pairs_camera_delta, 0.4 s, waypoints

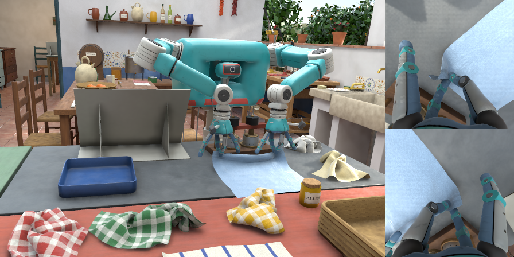R 98 88 1201, -3 97 23, -36 -23 91, 0, tips 0 -7 124, 76 0 122, 0 6 127, -75 0 122. L 315 83 1250, -2 98 19, 36 18 -91, 0, tips 0 4 125, 85 0 118, 0 -6 122, -83 0 119. Base. Camera 452, 4 -96 -26

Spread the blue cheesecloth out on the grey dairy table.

R: position x=-10 y=+16 z=+44 rotation rx=+1.8 ry=+0.0 rz=+0.5 thumb thumb_x=+0 thumb_y=+32 thumb_z=-27 index index_x=+0 index_y=+0 index_z=+0 middle middle_x=+0 middle_y=-45 middle_z=-47 ring ring_x=+0 ring_y=+0 ring_z=+0 | L: position x=-10 y=+16 z=+44 rotation rx=+3.1 ry=-0.2 rz=+0.9 grip=+1 thumb thumb_x=+0 thumb_y=-33 thumb_z=-29 index index_x=+1 index_y=+0 index_z=+0 middle middle_x=+0 middle_y=+37 middle_z=-38 ring ring_x=-1 ring_y=+0 ring_z=-2 | base forward=+0 left=+0 turn_left=+0.0
